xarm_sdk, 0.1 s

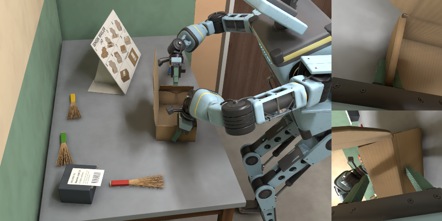R 506 -140 111, 8 87 -48, -6 -48 -88, 89. L 533 115 21, 38 -3 -92, -10 -100 -1, 9. Base. Camera 691 1309 1062, -8 -80 -60, -100 8 2
right.set_servo_cartesian([506.0, -140.4, 111.0, -118.9, 0.9, -6.0])
right.set_gripper_position(685)
left.set_servo_cartesian([533.0, 114.5, 21.3, -179.6, -22.4, -5.7])
left.set_gripper_position(71)
base.move(0.0, 0.0, 0.0)

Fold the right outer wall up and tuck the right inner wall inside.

right.set_servo_cartesian([506.2, -144.8, 103.3, -120.0, 0.7, -6.0])
right.set_gripper_position(545)
left.set_servo_cartesian([533.9, 114.9, 16.1, -179.3, -23.7, -5.7])
left.set_gripper_position(57)
